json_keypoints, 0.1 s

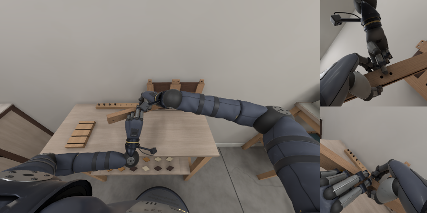R 484 179 201, 3 36 -93, 70 66 28, 18, tips 15 30 124, 23 64 126, 7 64 125, -10 40 61, -21 40 55. L 457 199 196, 95 31 -4, -12 23 -97, 35, tips 16 -21 124, 24 -71 126, 7 -71 125, -10 -42 56, -22 -41 51. Base. Head 12 47. Camera 128 17 618, 67 14 -73, 21 -98 0
{"right": {"points": [480.2, 136.2, 313.4, 470.6, 166.2, 196.0, 497.3, 191.6, 206.6], "thumb": [15.1, 30.2, 124.1], "index": [23.3, 63.6, 125.7], "middle": [6.5, 63.6, 125.2], "ring": [-9.8, 39.8, 61.0], "little": [-20.7, 39.5, 55.3]}, "left": {"points": [342.9, 161.3, 201.3, 453.6, 205.1, 169.7, 460.2, 192.1, 223.1], "thumb": [15.8, -20.5, 124.3], "index": [24.4, -71.1, 125.6], "middle": [7.0, -70.7, 125.0], "ring": [-9.8, -42.5, 55.8], "little": [-21.8, -41.4, 50.6]}, "base": [0.0, 0.0, 0.000], "head": [0.209, 0.821]}

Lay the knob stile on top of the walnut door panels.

{"right": {"points": [480.0, 136.0, 313.6, 475.7, 171.0, 198.3, 491.9, 186.5, 204.8], "thumb": [16.0, 40.5, 121.0], "index": [22.6, 58.5, 124.3], "middle": [6.2, 58.5, 123.4], "ring": [-9.8, 39.9, 58.5], "little": [-20.8, 39.7, 53.6]}, "left": {"points": [342.7, 161.2, 201.6, 454.3, 203.2, 177.4, 459.0, 193.8, 216.2], "thumb": [18.7, -42.2, 118.7], "index": [22.9, -60.1, 122.6], "middle": [6.0, -61.5, 122.0], "ring": [-10.0, -42.0, 56.3], "little": [-21.1, -40.6, 51.3]}, "base": [0.0, 0.1, 0.000], "head": [0.211, 0.820]}
